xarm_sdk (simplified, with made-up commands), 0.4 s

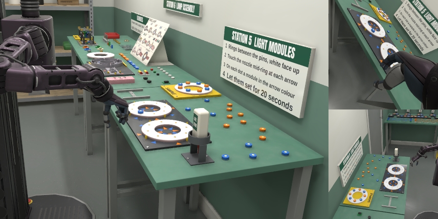R 343 -300 856, 0 0 -100, 82 57 0, 42, tips 13 12 105, 20 67 106, 5 67 106, -8 34 56, -18 33 50. Base. Camera 311 -1410 1303, 16 93 -34, 99 -16 4
arm.set_servo_cartesian([343.1, -300.5, 855.8, 179.9, -0.1, 125.1])
arm.set_gripper_position(443)
arm.move_thumb(12.7, 12.3, 104.7)
arm.move_index(20.4, 66.9, 105.6)
arm.move_middle(5.3, 66.9, 105.5)
arm.move_ring(-8.0, 33.6, 55.7)
arm.move_little(-17.5, 32.5, 50.1)
base.move(0.0, 0.0, 0.0)

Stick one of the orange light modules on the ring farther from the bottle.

arm.set_servo_cartesian([343.1, -300.6, 894.7, 179.8, -0.1, 125.1])
arm.set_gripper_position(444)
arm.move_thumb(12.6, 12.4, 104.7)
arm.move_index(20.5, 66.7, 105.6)
arm.move_middle(5.3, 66.7, 105.5)
arm.move_ring(-8.0, 33.6, 55.0)
arm.move_little(-17.7, 32.9, 49.5)
base.move(0.1, 0.1, 0.0)
